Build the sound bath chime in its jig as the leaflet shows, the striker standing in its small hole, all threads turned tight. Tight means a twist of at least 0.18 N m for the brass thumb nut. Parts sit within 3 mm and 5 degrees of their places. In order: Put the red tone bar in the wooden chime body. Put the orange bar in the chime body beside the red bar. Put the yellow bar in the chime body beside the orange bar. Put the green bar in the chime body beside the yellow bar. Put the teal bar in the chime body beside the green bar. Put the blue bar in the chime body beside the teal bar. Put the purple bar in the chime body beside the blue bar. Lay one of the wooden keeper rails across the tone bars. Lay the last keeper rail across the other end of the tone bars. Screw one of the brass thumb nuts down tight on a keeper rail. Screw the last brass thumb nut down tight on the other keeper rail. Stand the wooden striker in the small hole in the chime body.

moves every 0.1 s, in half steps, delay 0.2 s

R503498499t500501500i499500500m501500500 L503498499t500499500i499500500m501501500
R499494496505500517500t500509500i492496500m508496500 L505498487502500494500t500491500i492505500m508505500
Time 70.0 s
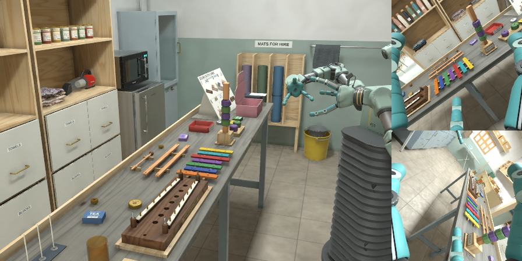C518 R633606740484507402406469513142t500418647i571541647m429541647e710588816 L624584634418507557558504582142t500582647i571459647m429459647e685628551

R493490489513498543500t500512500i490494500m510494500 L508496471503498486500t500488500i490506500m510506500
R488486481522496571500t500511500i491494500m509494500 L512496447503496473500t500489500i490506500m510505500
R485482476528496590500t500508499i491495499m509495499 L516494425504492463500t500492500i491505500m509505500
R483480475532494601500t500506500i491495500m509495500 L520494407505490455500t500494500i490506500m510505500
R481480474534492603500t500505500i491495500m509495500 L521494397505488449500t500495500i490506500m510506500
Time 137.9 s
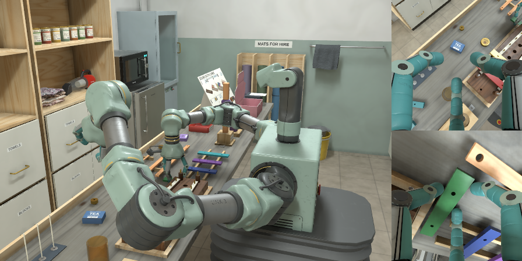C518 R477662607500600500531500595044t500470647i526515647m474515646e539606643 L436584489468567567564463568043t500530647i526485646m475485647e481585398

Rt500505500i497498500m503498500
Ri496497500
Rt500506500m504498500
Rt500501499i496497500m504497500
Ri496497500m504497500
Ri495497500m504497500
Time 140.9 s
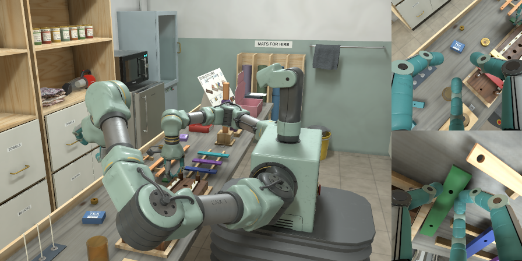C518 R477662607500600500531500595017t500469647i509507643m498507645e538606643 L436584489468567567564463568043t500530647i526485646m475485647e481585398

hold
R502496501
R502492501
R502484501
R504482501t500517493i483489488m518484483
R502476501t500518492i482489487m519484482
R503470499
R503466499t500519492
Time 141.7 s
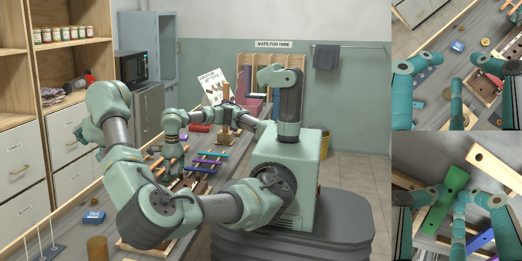C518 R477661607500600500531500595012t500474645i509506643m498506644e538606643 L436584489468567567564463568043t500530647i526485646m475485647e481585398

R503462499
R502458501
R502454501
R508452503
R514456507
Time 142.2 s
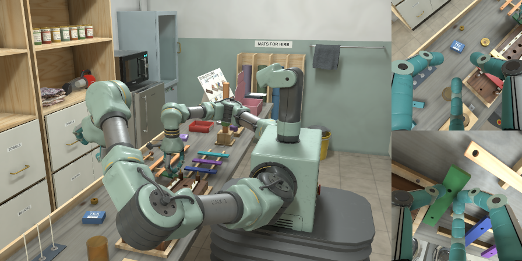C518 R477654607500600500531500595012t500474646i508505643m498505644e538602643 L436584489468567567564463568043t500530647i526485646m475485647e481585398

R531466515
R546478525
R557488531
R563494533
R561500530m514494489
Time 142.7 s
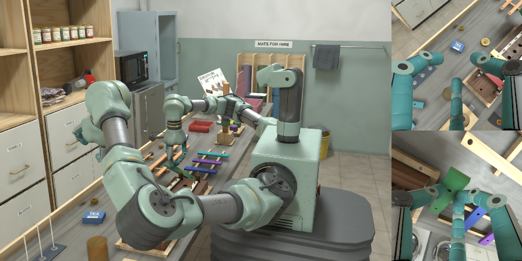C518 R481647609500600500531500595011t500473646i508505642m498505644e542597644 L436584489468567567564463567043t500530647i526485646m475485647e481585398

R552506527t500507498i490491493m503501503
R538512520501502498500
R524514511t500493507i510503509m481513519
R511510504t500500506i509502509
R504504501500500500500t500505504i508501507m482513514
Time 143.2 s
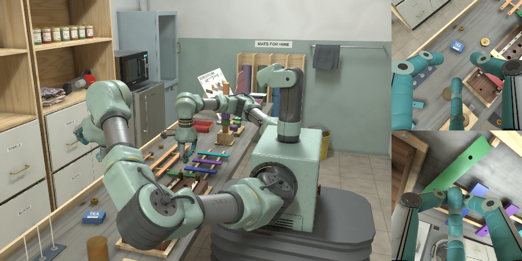C518 R492647615500600500531500595006t500490641i497502638m516488630e553598648 L436584489468567567564463568043t500530647i526485646m475485647e481585398

R502500501t500510501i500496502
Rt500509499i498494499m490506507
Ri499493499m488505507
hold
Ri498492497m490503505
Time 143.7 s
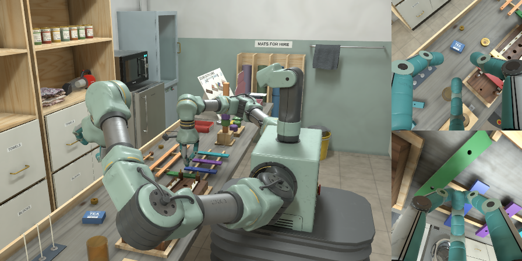C518 R493649616500600500532500595004t500490649i506510649m508498640e554599649 L436584489468567567564463568043t500530647i526485646m475485647e481585398

Rt500507497i496490496m491502505
hold
Rt500508497i495490496m492502505
hold
Rt500507497i496490496
Rt500506497i497490497m491502505
hold
hold
Ri496490496
Rt500507497
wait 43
R494500494500512494500t500506497i496491497
R487502489498524487500t500497498i503495498m483506506
R480506484498536480500t500485499i514501499m472512507
